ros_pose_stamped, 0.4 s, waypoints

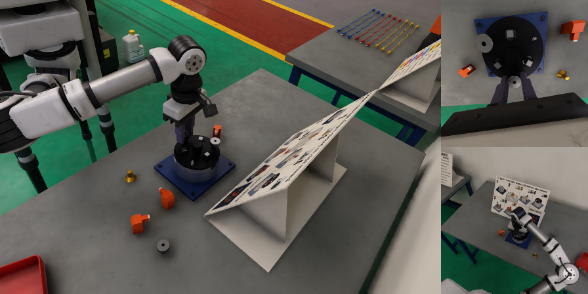R 648 137 943, 1 1 -100, 21 -98 0, 26. Base. Camera 1065 -232 1467, -44 55 -71, 70 70 12
pose: {position: {x: 0.6482, y: 0.1368, z: 0.9433}, orientation: {x: -0.994, y: -0.107, z: -0.006, w: 0.002}}
gripper: {position: 0.0259}
base: {forward: 0.0000, left: 0.0000, turn_left: 0.000}

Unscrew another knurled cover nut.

pose: {position: {x: 0.6473, y: 0.1361, z: 0.9432}, orientation: {x: -0.824, y: -0.566, z: -0.005, w: -0.001}}
gripper: {position: 0.0138}
base: {forward: -0.0001, left: 0.0001, turn_left: 0.000}
